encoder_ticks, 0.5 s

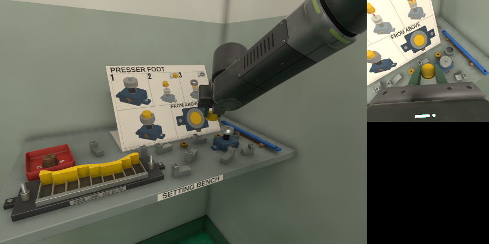R joints 0 25 103 -63 24 -96, 622 -114 143, 61 -37 -70, -52 -85 0, 32. Torso joints 371. Camera 166 295 331, 78 -52 -34, -54 -84 3
2052,2331,3215,1329,2324,958,32,371

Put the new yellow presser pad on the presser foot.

2164,2373,3243,1129,2273,1135,1,371
